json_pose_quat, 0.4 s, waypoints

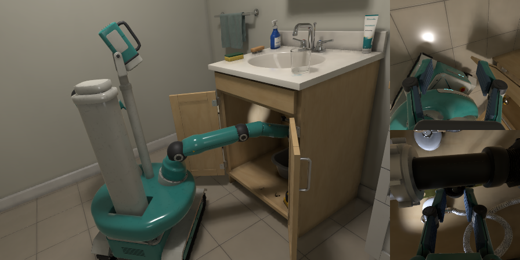R 513 -849 539, 92 -37 14, -13 5 99, 27. L 445 305 554, 21 -24 -95, 53 -79 32, 65. Camera -987 -673 1185, 85 30 -43, 26 -96 -14
{"right": {"position": [0.513, -0.849, 0.539], "rotation": [0.623, 0.545, 0.367, 0.424], "gripper": 0.027}, "left": {"position": [0.445, 0.305, 0.554], "rotation": [0.150, 0.943, 0.289, 0.066], "gripper": 0.065}}

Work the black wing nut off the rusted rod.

{"right": {"position": [0.487, -0.835, 0.539], "rotation": [0.597, 0.523, 0.399, 0.459], "gripper": 0.018}, "left": {"position": [0.444, 0.305, 0.554], "rotation": [0.146, 0.945, 0.284, 0.066]}}
